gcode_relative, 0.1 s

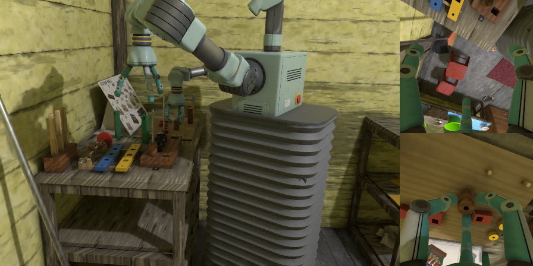R 590 -165 818, 0 1 -100, -28 96 1, 38, tips 0 -26 147, 24 14 146, -24 14 146. L 289 391 1069, 0 0 -100, 0 -100 0, 142, tips 0 82 147, 71 -41 147, -71 -41 147. Base. Camera -449 1154 1253, 54 -80 -29, -82 -56 3

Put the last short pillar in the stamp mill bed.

T1 G91 G1 X0.0 Y-0.1 Z-0.5 A0.0 B0.0 C0.0 S30.4
T1 M100 (thumb) 0.0 1.6 0.0
T1 M100 (index) -1.8 -0.7 0.0
T1 M100 (middle) 2.2 -0.7 0.0
